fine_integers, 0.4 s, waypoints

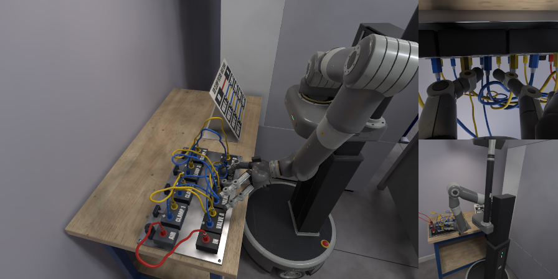R 417 237 83, 93 -9 -35, 12 99 9, 16, tips 0 -21 176, 30 124 157, 0 19 178, -30 124 157. Base. Camera 430 793 747, 6 -76 -65, -100 -6 -2
41691,23656,8305,1793,19151,14,1610,0,-2073,17561,3034,12438,15662,0,1867,17846,-3034,12437,15669,0,0,0

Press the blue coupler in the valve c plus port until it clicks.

38617,24073,8943,1799,19140,13,1514,0,-2051,17566,3034,12449,15649,0,1926,17812,-3034,12447,15657,6,4,-3
